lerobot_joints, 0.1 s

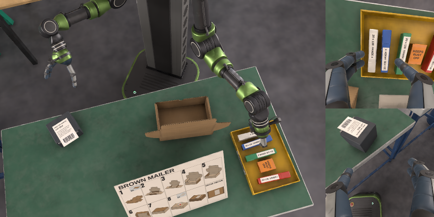R joints 29 -16 121 53 -92 54, 462 -280 934, 64 0 -76, 1 -100 1, 126, tips 0 -72 146, 12 71 147, -12 71 147. L joints 52 9 95 5 -63 160, 389 636 887, -8 11 -99, 81 59 0, 68, tips 0 43 145, 12 -42 147, -12 -42 146. Torso joints 684. Base. Camera 882 444 2210, -33 -17 -93, -36 93 -4
{"right_j1.pos": 28.9, "right_j2.pos": -16.5, "right_j3.pos": 121.1, "right_j4.pos": 53.2, "right_j5.pos": -92.0, "right_j6.pos": 53.8, "right_grip.pos": 100, "right_thumb_x.pos": 0.0, "right_thumb_y.pos": -72.0, "right_thumb_z.pos": 145.6, "right_index_x.pos": 11.5, "right_index_y.pos": 70.5, "right_index_z.pos": 146.6, "right_middle_x.pos": -11.5, "right_middle_y.pos": 71.2, "right_middle_z.pos": 146.7, "left_j1.pos": 52.3, "left_j2.pos": 9.3, "left_j3.pos": 94.8, "left_j4.pos": 4.9, "left_j5.pos": -63.4, "left_j6.pos": 160.5, "left_grip.pos": 54, "left_thumb_x.pos": 0.0, "left_thumb_y.pos": 43.2, "left_thumb_z.pos": 145.5, "left_index_x.pos": 11.5, "left_index_y.pos": -42.0, "left_index_z.pos": 146.8, "left_middle_x.pos": -11.5, "left_middle_y.pos": -42.2, "left_middle_z.pos": 146.4, "t1.pos": 684.1, "forward.pos": 0.0, "left.pos": 0.0, "turn_left.pos": 0.0}

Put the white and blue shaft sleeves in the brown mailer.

{"right_j1.pos": 28.9, "right_j2.pos": -16.5, "right_j3.pos": 121.1, "right_j4.pos": 53.2, "right_j5.pos": -92.0, "right_j6.pos": 53.8, "right_grip.pos": 100, "right_thumb_x.pos": 0.0, "right_thumb_y.pos": -72.5, "right_thumb_z.pos": 145.7, "right_index_x.pos": 11.5, "right_index_y.pos": 70.5, "right_index_z.pos": 146.7, "right_middle_x.pos": -11.5, "right_middle_y.pos": 71.1, "right_middle_z.pos": 146.7, "left_j1.pos": 52.2, "left_j2.pos": 9.0, "left_j3.pos": 89.6, "left_j4.pos": 4.0, "left_j5.pos": -57.9, "left_j6.pos": 161.7, "left_grip.pos": 59, "left_thumb_x.pos": 0.0, "left_thumb_y.pos": 47.1, "left_thumb_z.pos": 145.5, "left_index_x.pos": 11.5, "left_index_y.pos": -45.9, "left_index_z.pos": 146.8, "left_middle_x.pos": -11.5, "left_middle_y.pos": -45.1, "left_middle_z.pos": 146.4, "t1.pos": 684.1, "forward.pos": 0.0, "left.pos": 0.0, "turn_left.pos": 0.0}
